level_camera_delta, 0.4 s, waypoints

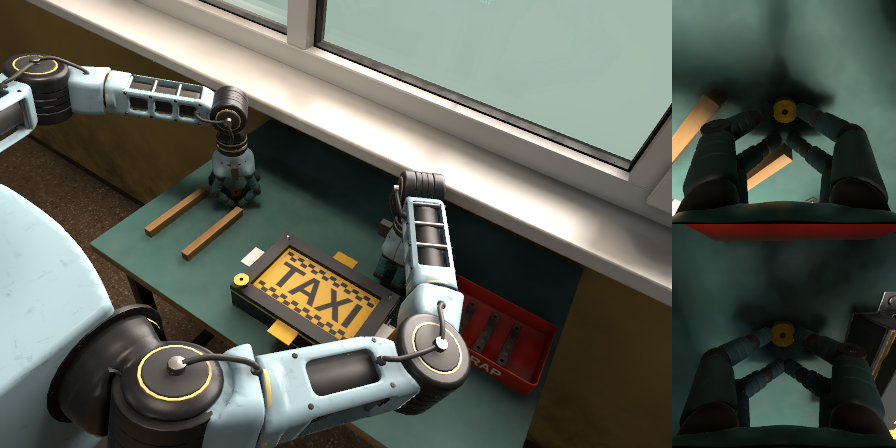R 186 717 565, 0 100 -1, -54 0 -84, 18, tips 19 -18 129, 19 16 129, -19 5 124, -19 -5 124. L -147 717 754, 0 100 0, 98 0 21, 20, tips 19 19 129, 19 -17 129, -19 -10 127, -19 11 127. Base. Camera 731, 7 72 69, 100 -10 0

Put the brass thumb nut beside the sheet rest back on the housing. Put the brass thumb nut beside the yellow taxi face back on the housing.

R500488500500500500485t500535479i500453461m500467472r500533472 L500488500500500501484t499464479i500548462m500539469r500461470 B500500500
